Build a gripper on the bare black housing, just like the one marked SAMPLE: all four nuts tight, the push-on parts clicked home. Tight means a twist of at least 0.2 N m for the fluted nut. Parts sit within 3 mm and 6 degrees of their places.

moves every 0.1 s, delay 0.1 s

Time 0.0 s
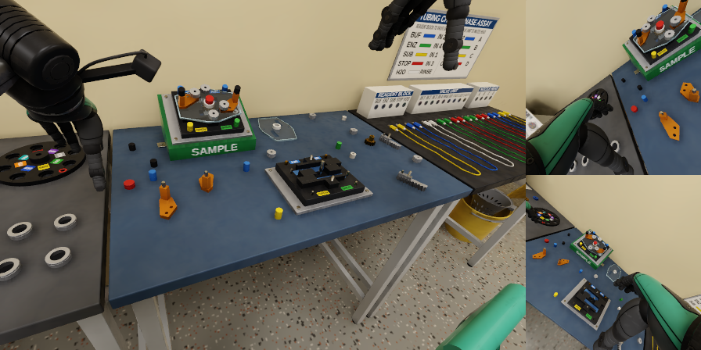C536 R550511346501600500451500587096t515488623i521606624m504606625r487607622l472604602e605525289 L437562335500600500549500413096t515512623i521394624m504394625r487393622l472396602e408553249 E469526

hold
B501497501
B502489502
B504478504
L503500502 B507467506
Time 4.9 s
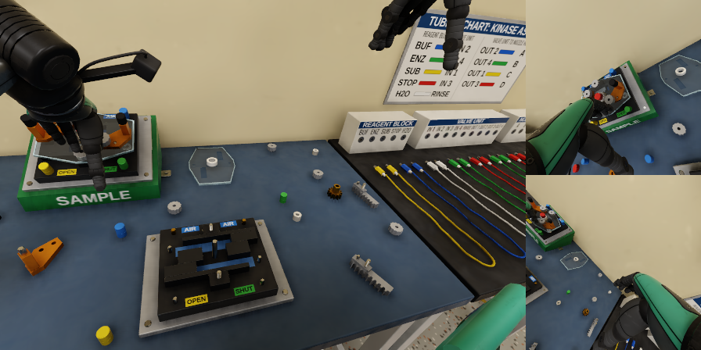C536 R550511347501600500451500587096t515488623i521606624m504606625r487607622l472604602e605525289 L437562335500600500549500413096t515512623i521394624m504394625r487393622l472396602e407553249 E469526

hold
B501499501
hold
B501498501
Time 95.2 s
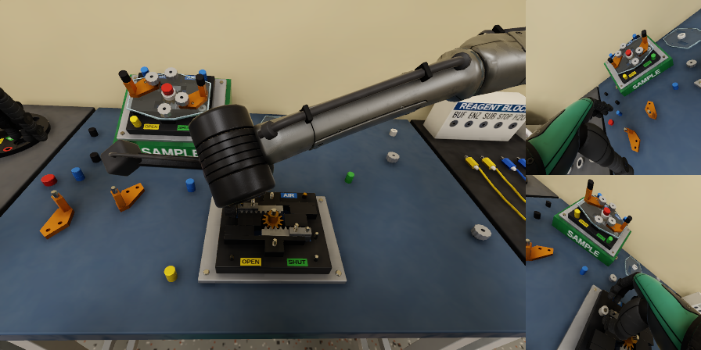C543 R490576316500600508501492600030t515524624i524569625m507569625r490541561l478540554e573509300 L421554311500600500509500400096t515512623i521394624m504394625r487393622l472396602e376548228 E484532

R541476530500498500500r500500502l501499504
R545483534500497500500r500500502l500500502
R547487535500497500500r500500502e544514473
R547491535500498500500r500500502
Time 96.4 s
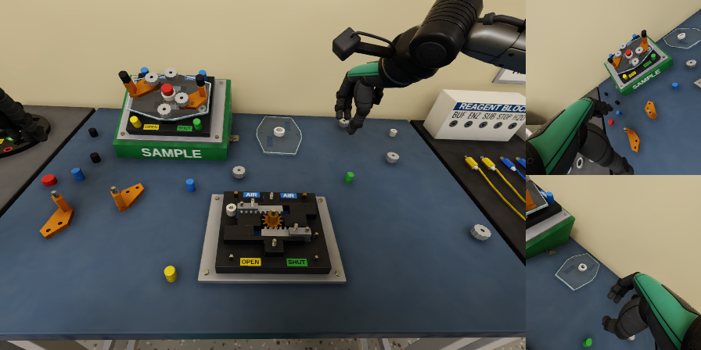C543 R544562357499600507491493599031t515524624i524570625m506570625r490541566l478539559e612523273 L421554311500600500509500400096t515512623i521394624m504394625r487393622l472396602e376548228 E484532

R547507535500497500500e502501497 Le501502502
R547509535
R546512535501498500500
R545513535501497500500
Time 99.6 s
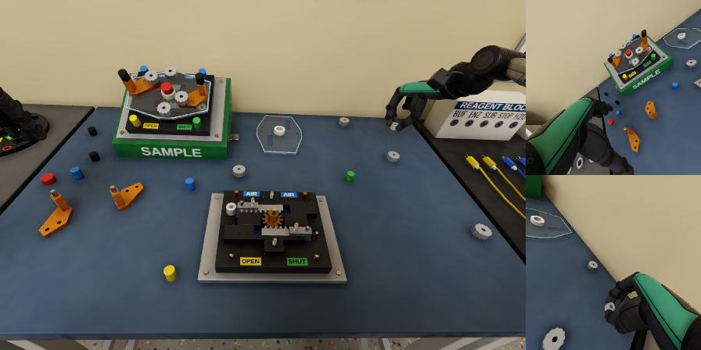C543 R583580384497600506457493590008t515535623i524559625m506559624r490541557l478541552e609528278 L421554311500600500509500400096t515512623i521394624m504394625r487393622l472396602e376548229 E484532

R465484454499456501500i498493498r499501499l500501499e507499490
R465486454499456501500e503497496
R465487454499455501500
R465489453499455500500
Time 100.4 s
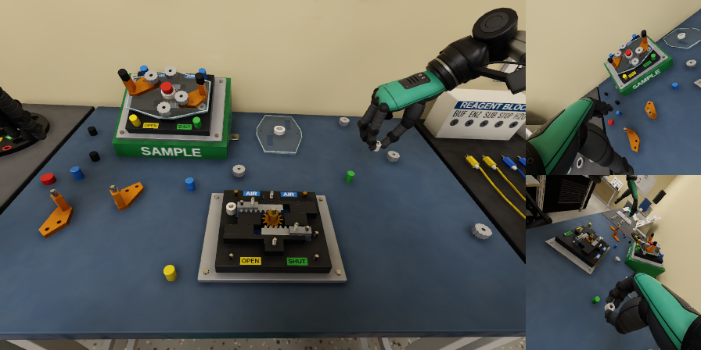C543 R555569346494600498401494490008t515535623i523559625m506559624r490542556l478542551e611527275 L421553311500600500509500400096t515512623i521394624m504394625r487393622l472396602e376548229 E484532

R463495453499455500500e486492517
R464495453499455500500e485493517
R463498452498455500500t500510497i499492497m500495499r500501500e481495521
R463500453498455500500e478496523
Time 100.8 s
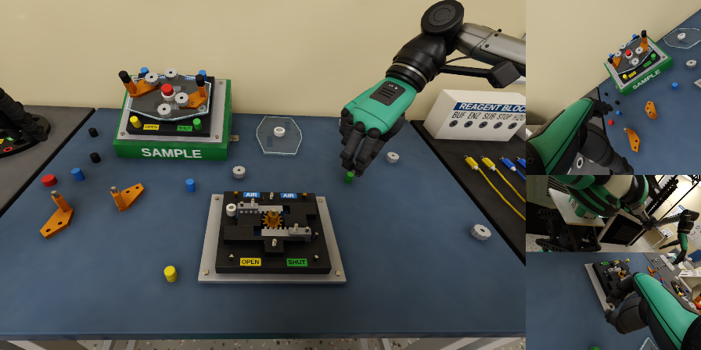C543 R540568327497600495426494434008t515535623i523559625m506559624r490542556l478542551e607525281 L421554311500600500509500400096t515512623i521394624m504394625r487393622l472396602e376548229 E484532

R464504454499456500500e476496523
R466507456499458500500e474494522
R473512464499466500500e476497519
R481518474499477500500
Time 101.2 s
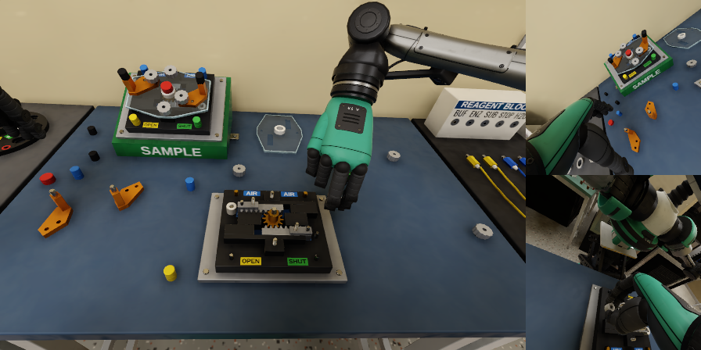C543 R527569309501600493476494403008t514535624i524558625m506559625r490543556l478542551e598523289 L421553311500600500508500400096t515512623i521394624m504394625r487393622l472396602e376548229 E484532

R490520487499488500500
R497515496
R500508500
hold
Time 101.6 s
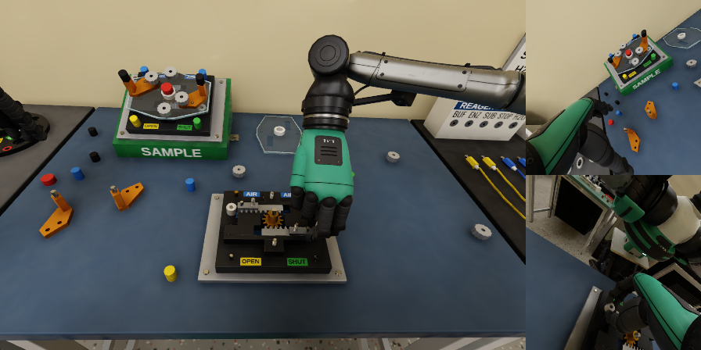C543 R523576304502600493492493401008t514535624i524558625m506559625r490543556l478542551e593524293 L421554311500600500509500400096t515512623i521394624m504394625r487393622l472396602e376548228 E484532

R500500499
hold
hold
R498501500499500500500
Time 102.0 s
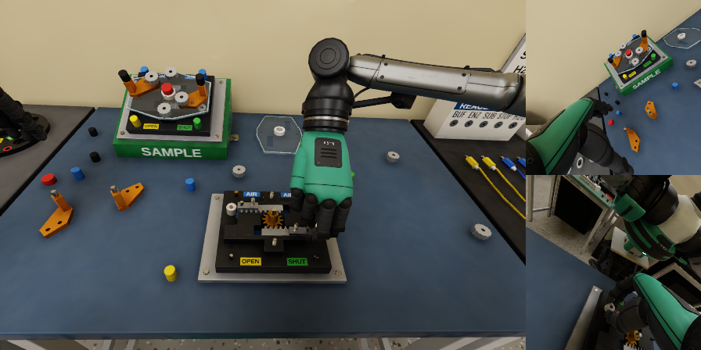C543 R523577304502600493492493401008t514535624i524558625m506559625r490543556l478542551e593525293 L421554311500600500509500400096t515512623i521394624m504394625r487393622l472396602e376548229 E484532

R497502500498501501500
R497503500
R499503500
R500506500
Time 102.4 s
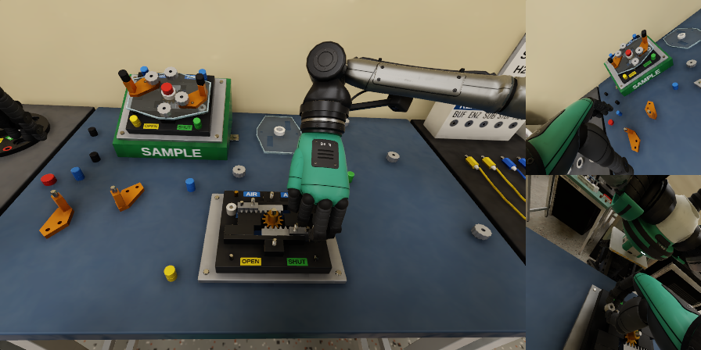C543 R522578304501600491491491401008t514535624i524558625m506559625r490543556l478542551e592525294 L421554311500600500509500400096t515512623i521394624m504394625r487393622l472396602e376548229 E484532

R501509500t502511497
R501507500
hold
hold
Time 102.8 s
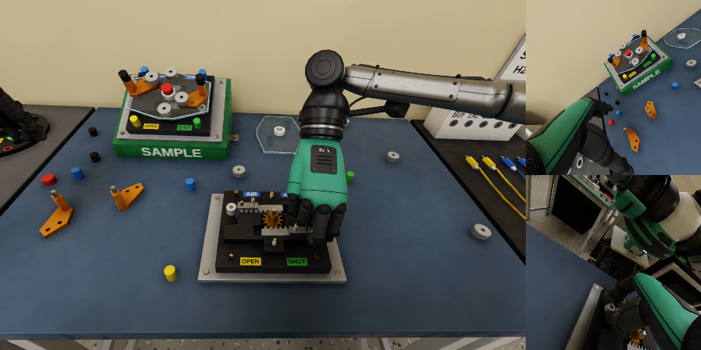C543 R522580304501600491491491401009t513535624i523558625m506559625r490543556l478542551e592526294 L421554311500600500509500400096t515512623i521394624m504394625r487393622l472396602e376548229 E484532

R500504500
R500507500
hold
Rt503512496i499494498m500494497
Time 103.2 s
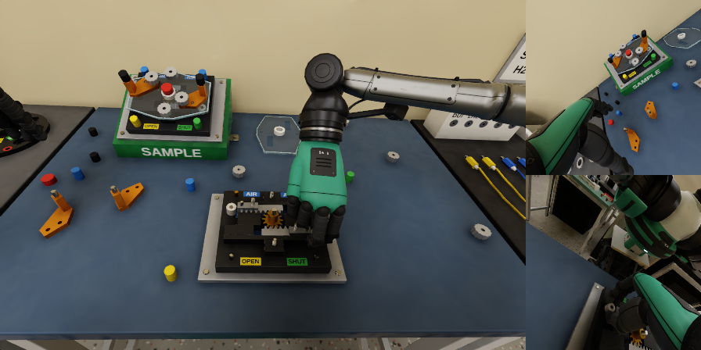C543 R522581304501600491491491401009t513534624i523558625m506559625r490543556l478542551e592527294 L421554311500600500509500400096t515512623i521394624m504394625r487393622l472396602e376548229 E484532

hold
hold
R500501500500499500500t502506498i499497499m500497499
R500500500t499500500i499500500m500500501
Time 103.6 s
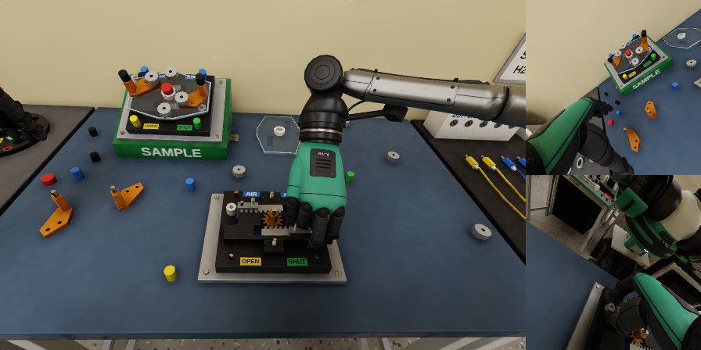C543 R522581304501600491491491401009t514534624i524558625m506559625r490543556l478542551e592527294 L421554311500600500509500400096t515512623i521394624m504394625r487393622l472396602e376548229 E484532

Rt500499500i500501500m500501500
Rt500499500i500502500m500502500
Rt500498500i500502500m500502500
Ri500502500m500502500
Rt500498500
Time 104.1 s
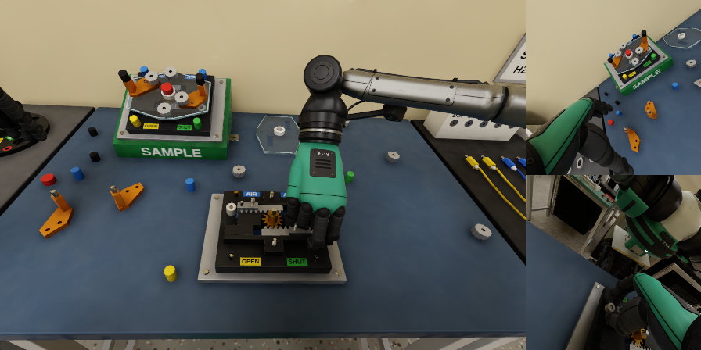C543 R522582304501600491492491401013t513532624i523560625m506561625r490543556l478542551e592527294 L421554311500600500509500400096t515512623i521394624m504394625r487393622l472396602e376548229 E484532

hold
R500496500t501494500i500505500m500505500r500499502l500499501
R499488499t501492500i500506500m500506500l500499504
R492478497500505500500t501495500r500498506l500499503e500490499
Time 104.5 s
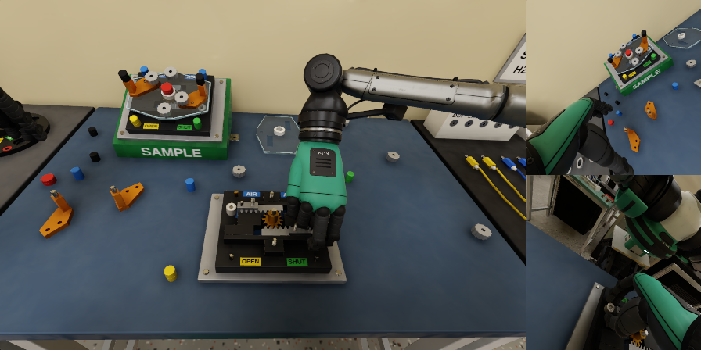C543 R522581304501600491492491401021t514528624i524564625m506565625r490542557l478541551e592527294 L421554311500600500509500400096t515512623i521394624m504394625r487393622l472396602e376548229 E484532

R480470494500514500500i500503500r500499504l501499505e499486499
R466470491500525500500
R455477487500534500500r500500502l500500503
R448486485500539500500r500500502l500500502
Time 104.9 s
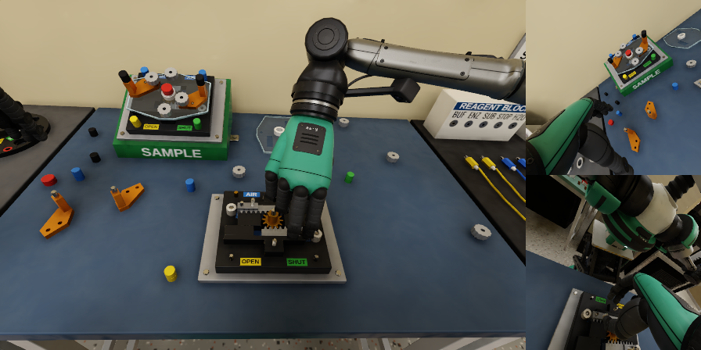C543 R512570302499600491468491406028t514524624i524568625m506568625r490541562l478540557e592523294 L421554311500600500509500400096t515512623i521394624m504394625r487393622l472396602e376548229 E484532

R445493485500541500500r500500502e498492500
R444500485500542500500r500500502e495488501
R444506484501542501500r500500502l501500501e492486502
R445512484501541501500e485481505
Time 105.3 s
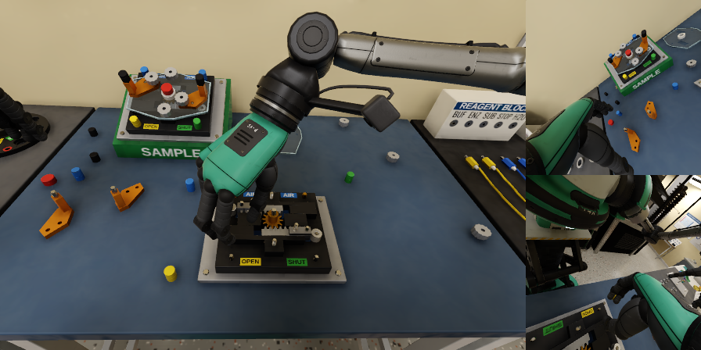C543 R490568296497600493422493438029t514524624i524568625m506568625r490541564l478540558e590519295 L421554311500600500509500400096t515512623i521394624m504394625r487393622l472396602e376548229 E484532

R448518485501538501500e476474506
R458524488501531501500r500499501l500499501e472470505
R472527491501521502500e473478504
R485526495500512502500e481487503
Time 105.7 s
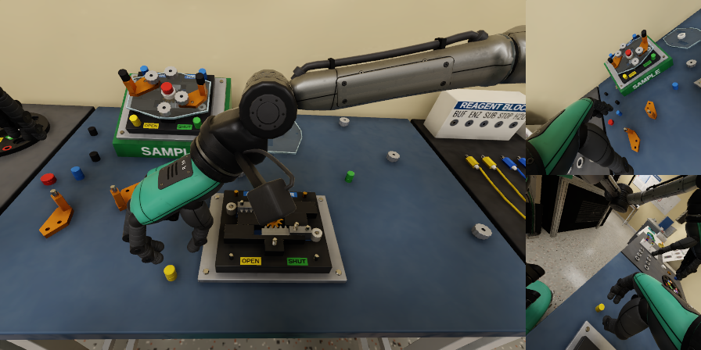C543 R471576291495600497402494482029t514524624i524568625m506568625r490540566l479539560e580509297 L421553311500600500509500400096t515512623i521394624m504394625r487393622l472396602e376548229 E484532

R494520498
R499513499
hold
R500501500501500500500
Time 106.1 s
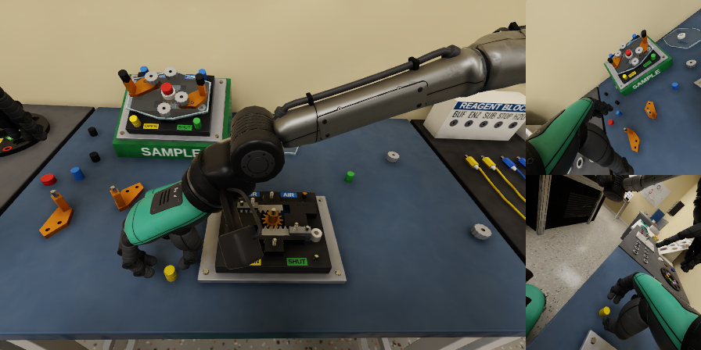C543 R468583290493600496401493489029t514524624i524568625m506568625r490540566l478539560e574506298 L421554311500600500509500400096t515512623i521394624m504394625r487393622l472396602e376548229 E484532

hold
hold
hold
R501506500t501504501i500496501m500495500
R502512500500501500500
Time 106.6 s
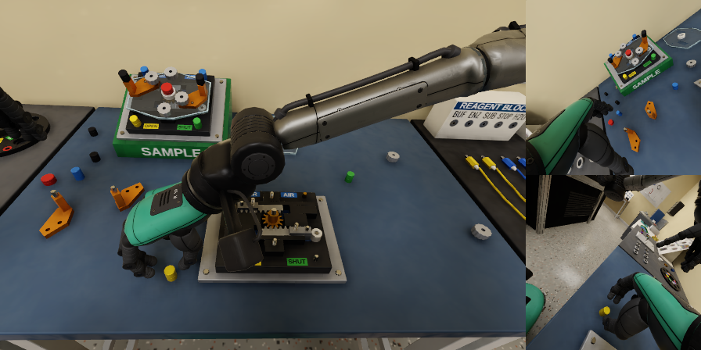C543 R468583290493600497401493489029t514524624i524568625m506568625r490540566l478539560e574506298 L421554311500600500509500400096t515512623i521394624m504394625r487393622l472396602e376548229 E484532

R502512499t501504500i500495500m500495500
R501508499t500505500i500493500m500495500
Rt500505500i500493500m500495500
R500501500t500504500i500494500m500495500
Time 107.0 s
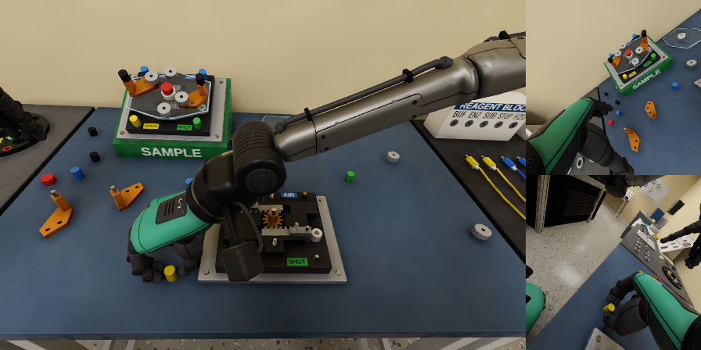C543 R469587290493600497401493490018t515529624i524562626m506562626r490540566l478539560e573507299 L421554311500600500509500400096t515512623i521394624m504394625r487393622l472396602e376548229 E484532

Rt500505500i500496500m500495500
Rt500505500
Rt500503499i500497499m500498499
Rt500508497i499495498m500496497r500501498l501501498
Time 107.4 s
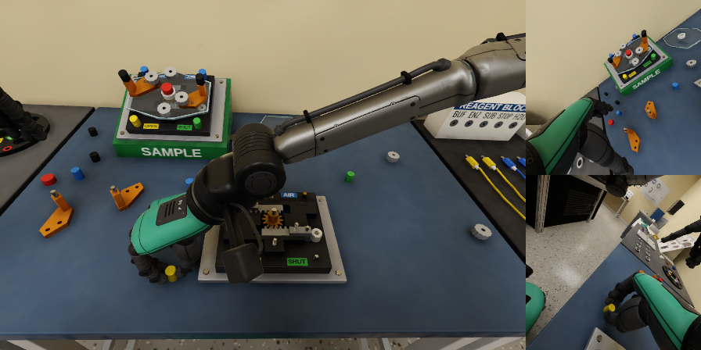C543 R469588290493600497401493490009t515533625i524557626m506558626r490540566l478539560e573507299 L421554311500600500509500400096t515512623i521394624m504394625r487393622l472396602e376548229 E484532

R500499500t501512495i499494497m500494496r500500497
R500492500t501511496i499496498m500495497r500500497l501500497
R502483500t501510497i499496499m499495498r500500497l501500497
R512471502m499494498r500500497e521495490
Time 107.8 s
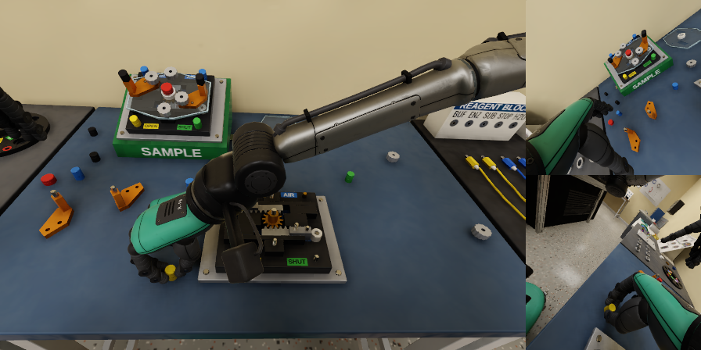C543 R469587290493600497401493489006t515534624i524555625m507557625r490540564l479539558e574507299 L421554311500600500509500400096t515512623i521394624m504394625r487393622l472396602e376548229 E484532

R524463504r500500497l500500498e534498484
R537465507t500510497i499495498r500500497l500500498e546505478
R545475508t500512497i499494498l500500498e550514475
R541491508t501514496m500493497r500501497l500501498e541518478
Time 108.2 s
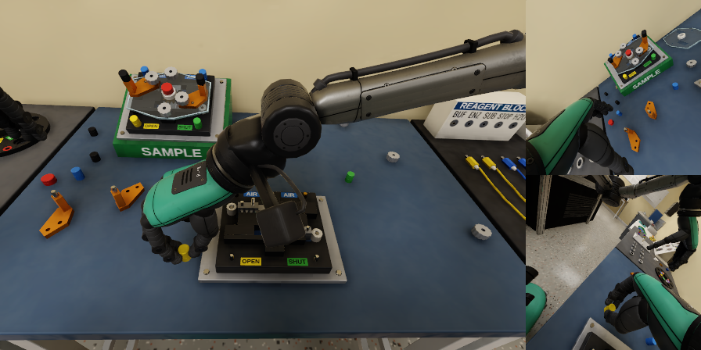C543 R477574291493600498401493490006t516534624i524555625m506557625r490540560l479539555e586506293 L421554311500600500509500400096t515512623i521394624m504394625r487393622l472396602e376548229 E484532

R531503506l500501498e528517484
R517512503i498494498m500492497l500501498e515511492
R506512501t500511496i499495498m500493497r500501499
R501508500t500509497i499496498m499494497l500501499
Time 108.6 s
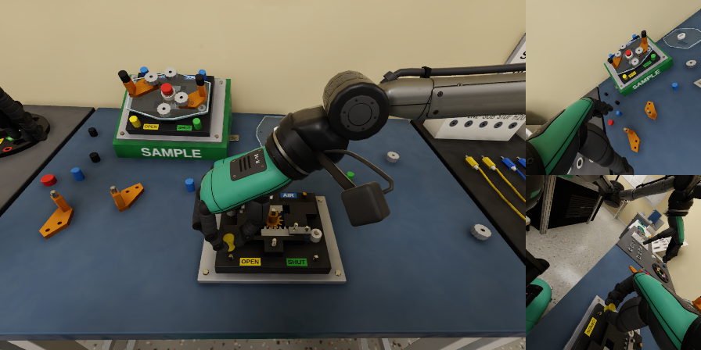C543 R490573294493600498401492490006t516535624i524555625m506557625r490541557l478541552e599513285 L421554311500600500509500400096t515512623i521394624m504394625r487393622l472396602e376548229 E484532

Rr500501499
R500500500t500510497r499501499
Rr499501499
hold
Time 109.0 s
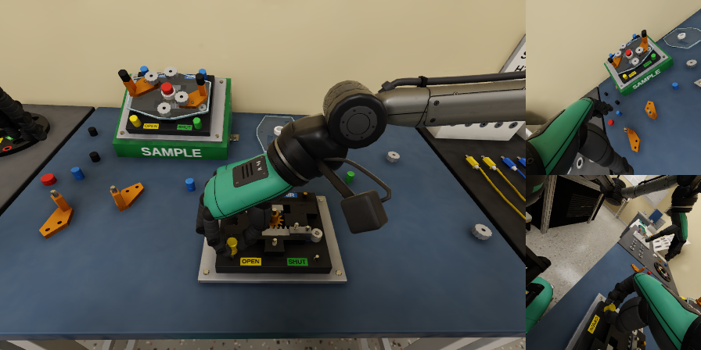C543 R490575294493600497401493490006t515534624i524554625m506557625r490542556l478542551e599513286 L421554311500600500509500400096t515512623i521394624m504394625r487393622l472396602e376548229 E484532

R499501499499500499500
R498502498
R499502499500500499500
R500503499
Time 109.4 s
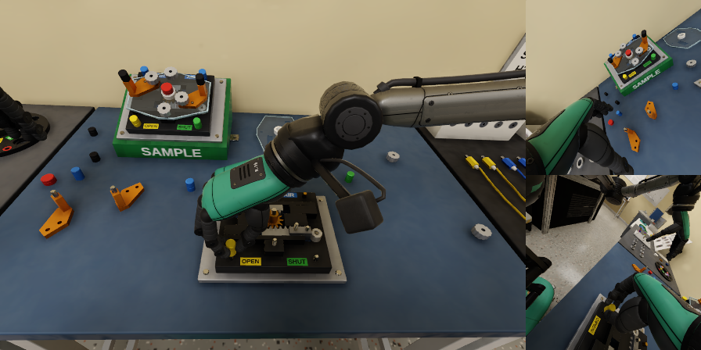C543 R490576293494600496401494490006t515534624i524554625m506557625r490542556l478542551e598513286 L421554311500600500509500400096t515512623i521394624m504394625r487393622l472396602e376548229 E484532

R500507499
R500510499
R500507500
hold
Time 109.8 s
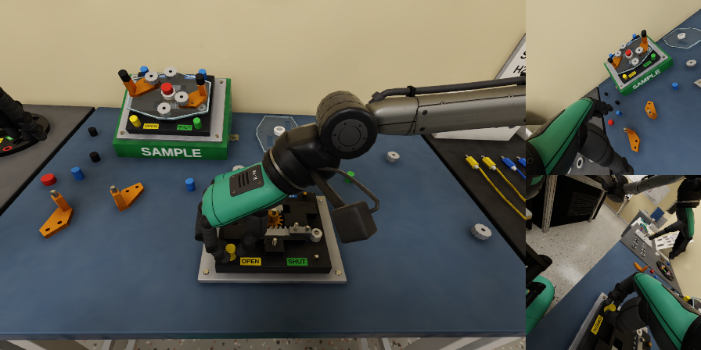C543 R490579293495600497401494490006t515534624i524554625m506557625r490542556l478542551e598514287 L421554311500600500509500400096t515512623i521394624m504394625r487393622l472396602e376548229 E484532

hold
hold
R500502500t500515495i499494498m500492496
R500504500t500518494i498493498m500491496r500501500
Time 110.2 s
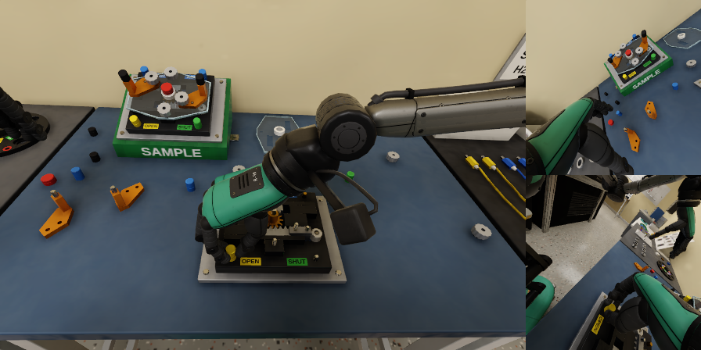C543 R490579293495600497401494490006t515534624i524554625m506557625r490542556l478542551e598514287 L421554311500600500509500400096t515512623i521394624m504394625r487393622l472396602e376548229 E484532

R500506500
R500506500
R500508500t501519493i498493497m500490495
R500511500t501520492i498492497
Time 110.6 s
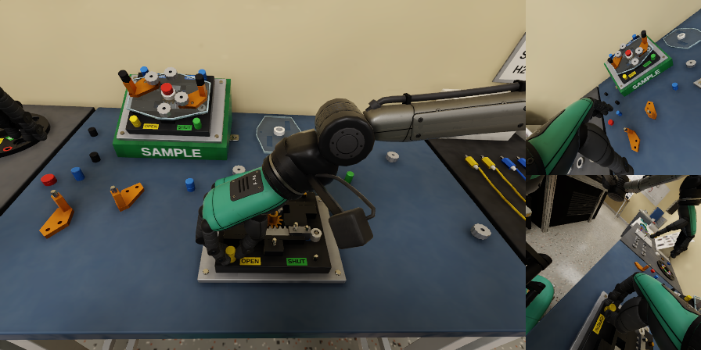C543 R490580294494600497401494490005t515535624i523554625m506557625r490543556l478542551e597515288 L421554311500600500509500400096t515512623i521394624m504394625r487393622l472396602e376548229 E484532

Rt501522492m499489495
R500508500t502522492i498490496m499490496
R500502500t503524490m499489495
R500495500
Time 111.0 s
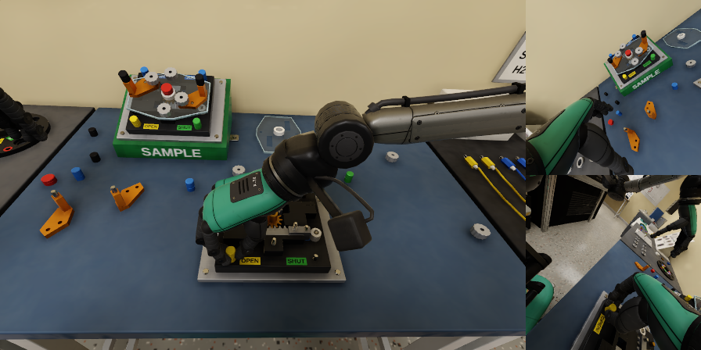C543 R490581294494600497401494490004t515535624i523553625m506556624r490543556l478542551e597515288 L421554311500600500509500400096t515512623i521394624m504394625r487393622l472396602e376548229 E484532

R500495500t502523491
Rt502519493i498491496m500490496
Rt502520492m500490495
R499496500t502520493
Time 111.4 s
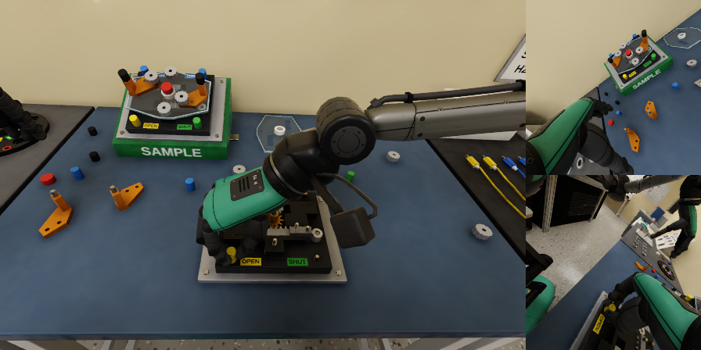C543 R490580293495600497401494490005t515535624i524553625m506556625r490543556l478542551e598515287 L421554311500600500509500400096t515512623i521394624m504394625r487393622l472396602e376548229 E484532

Rt501515495i498494497m500493496
R500498500500499500500t500505499i499498499m500497499
R500499500t500500499i500501500m500501500
R500500500500499500500t500499500i500501500m500501500
Rt500499500i500502500m500502500
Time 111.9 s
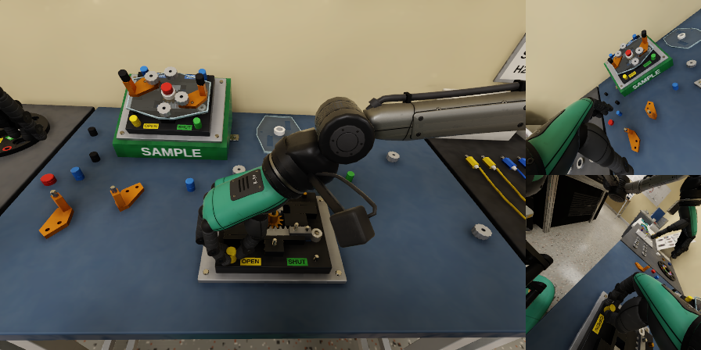C543 R490580293495600497401494489007t515533624i524554625m506557626r490543556l478542551e598515287 L421554311500600500509500400096t515512623i521394624m504394625r487393622l472396602e376548229 E484532

R500500500t500499500i500502500m500503500
Rt500496500i500507500m500506500r500499501l500499501
Ri500508500m500504500r500500503l500500503
Rt500498500r500498506l500499503
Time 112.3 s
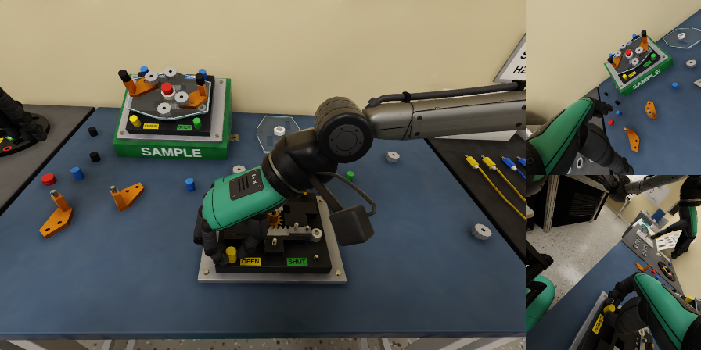C543 R490580293495600497401494488013t515531624i524557625m506561625r490543556l478541551e598515288 L421554311500600500509500400096t515512623i521394624m504394625r487393622l472396602e376548229 E484532

R500497500t500497500i500505500m500503500r500499503l501498506e499494499
R500489500t500496500i500506500m500506500r500497504e500495498
R497483506500503500500r500498503l500500503e499491498
R489480519500510500500r500499503l500500502
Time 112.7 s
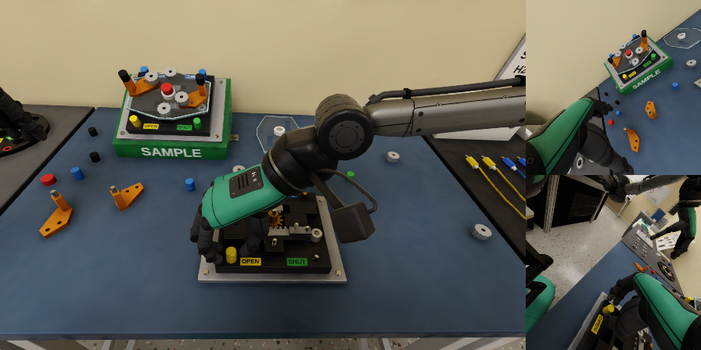C543 R490578294495600497401494488024t515527624i524566625m506566625r490541561l478539557e597514287 L421554311500600500509500400096t515512623i521394624m504394625r487393622l472396602e376548229 E484532

R481483533500516500500r500500502
R475490542500521500500l501500501
R472497547500523501500r500501502l501500501e467480513
R471502549501524501500
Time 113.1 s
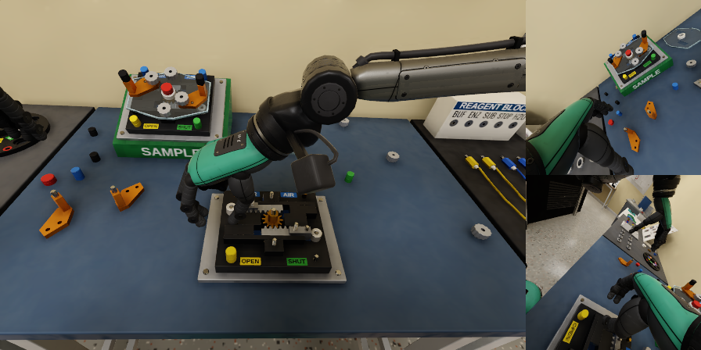C543 R483572305494600498400495508029t515525624i524569625m506569625r490539565l478539559e591508290 L421554311500600500509500400096t515512623i521394624m504394625r487393622l472396602e376548229 E484532

R472506548501524501500
R474510546501523500500
R477514541501520500500e464496512
R482518532502515501500e472504511
